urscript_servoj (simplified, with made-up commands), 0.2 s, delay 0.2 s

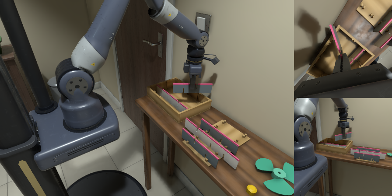R joints 6 45 81 -1 54 29, 550 -53 122, 0 -1 -100, -58 -82 1, 3. Torso joints 552. Base. Camera -13 -619 590, 41 72 -56, 86 -51 -3
servoj([0.1055, 0.7822, 1.4088, -0.0092, 0.9483, 0.5127])
rq_move(248)
set_torso([0.552])
set_base([0.000, 0.000, 0.0000])

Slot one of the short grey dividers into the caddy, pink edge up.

servoj([-0.0893, 0.7463, 1.4870, -0.0045, 0.9045, 0.3072])
rq_move(255)
set_base([0.000, 0.000, 0.0003])
